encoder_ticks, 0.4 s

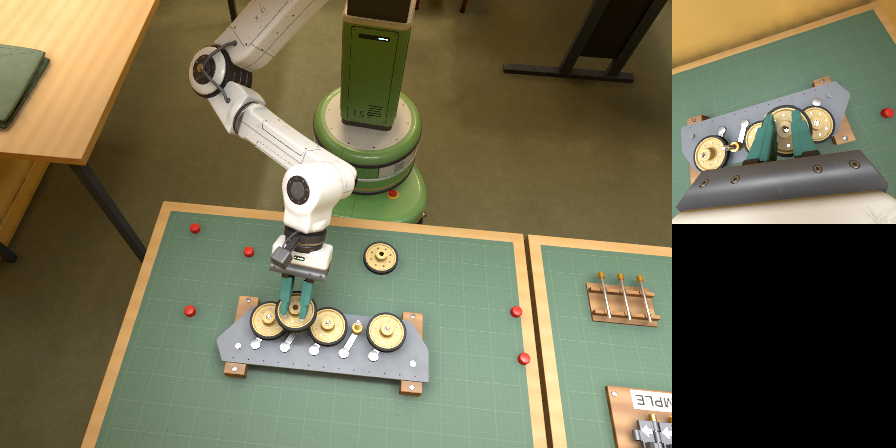R joints -116 -53 72 118 15 -75 -117, 870 -12 140, 63 -2 -78, -3 -100 0, 23. Torso joints 573. Base. Camera 1162 108 949, -50 -9 -86, -20 98 1
729,1445,2868,3388,2222,1197,722,23,573,0,0,2048

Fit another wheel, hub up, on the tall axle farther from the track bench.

730,1451,2859,3377,2211,1211,722,0,573,0,0,2048
